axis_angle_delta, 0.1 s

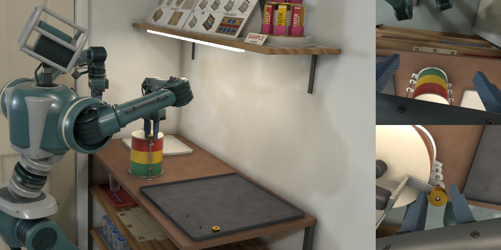R 443 -77 188, 0 -1 -100, 13 -99 1, 33. L 281 72 296, -1 1 -100, 43 90 0, 110. Base. Camera -782 -1447 725, 70 67 -26, 70 -71 5

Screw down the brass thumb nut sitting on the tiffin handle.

right position: 0.0 0.0 0.0; rotation: 0.00 0.00 1.00 24.5
left position: 0.0 0.0 0.0
base: 0.0 0.0 0.0
